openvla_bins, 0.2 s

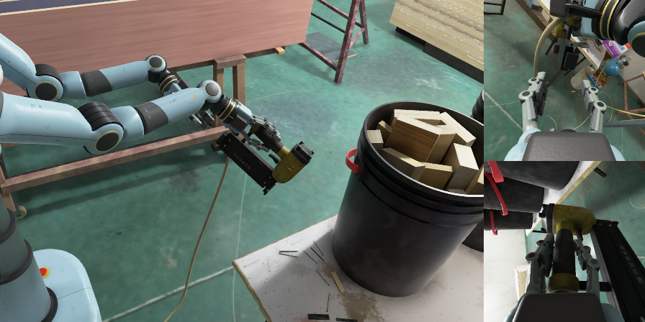R 85 -53 1191, 79 54 29, -62 71 34, 35. L -118 -113 1261, 65 75 -13, -31 10 -95, 62. Camera 1645, 10 -74 -66

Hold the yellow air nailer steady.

122 125 138 126 135 136 1 132 130 126 126 133 127 152
